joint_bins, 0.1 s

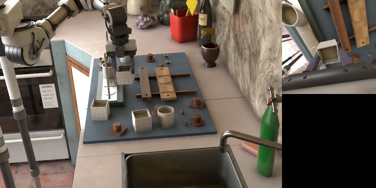R joints -58 108 78 125 -108 -90 31, 624 -41 131, 5 4 -100, 99 -16 5, 57. Torso joints 671. Base. Camera 641 -1421 767, 3 88 -48, 100 -6 -6

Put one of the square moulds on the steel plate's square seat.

115 127 124 139 127 128 122 113 127 128 128 128
